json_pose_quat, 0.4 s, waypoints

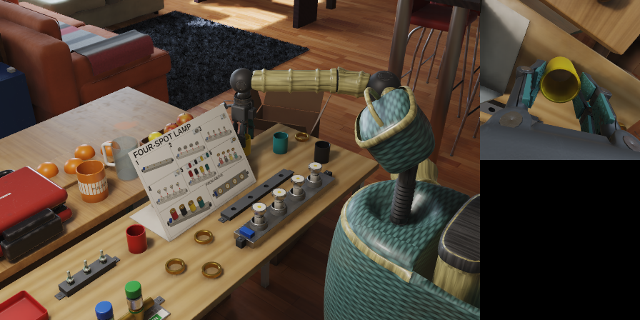R 817 -341 89, -1 0 -100, 22 -98 0, 56. Base. Camera -328 1011 1120, 55 -64 -54, -76 -65 -1
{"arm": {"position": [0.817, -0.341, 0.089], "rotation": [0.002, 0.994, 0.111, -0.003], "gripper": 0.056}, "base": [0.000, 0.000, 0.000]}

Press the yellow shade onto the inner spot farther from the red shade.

{"arm": {"position": [0.760, -0.318, 0.148], "gripper": 0.046}}
